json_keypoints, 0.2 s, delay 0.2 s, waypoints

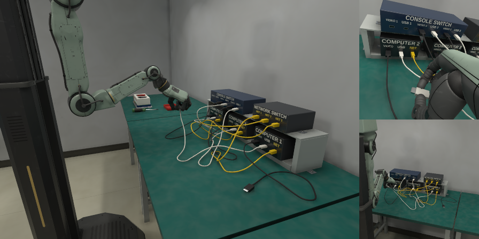R 544 108 922, 16 31 -94, 88 -47 0, 1, tips 19 41 128, 25 69 132, 8 54 75, -13 52 68. Base. Camera 216 -923 1211, 28 91 -30, 95 -30 -2
{"arm": {"points": [524.6, 70.4, 1034.3, 534.9, 112.7, 922.0, 553.5, 102.8, 921.9], "thumb": [18.8, 41.4, 127.9], "index": [25.0, 69.4, 131.9], "middle": [8.2, 53.8, 75.4], "ring": [-13.3, 51.9, 67.6]}, "base": [0.0, 0.0, 0.000]}

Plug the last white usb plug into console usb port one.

{"arm": {"points": [502.7, 41.7, 1007.8, 496.7, 84.7, 895.5, 516.6, 82.7, 895.4], "thumb": [23.4, 53.6, 122.8], "index": [27.1, 55.5, 123.8], "middle": [8.2, 53.8, 75.7], "ring": [-13.3, 52.0, 67.6]}, "base": [0.2, 0.0, 0.001]}
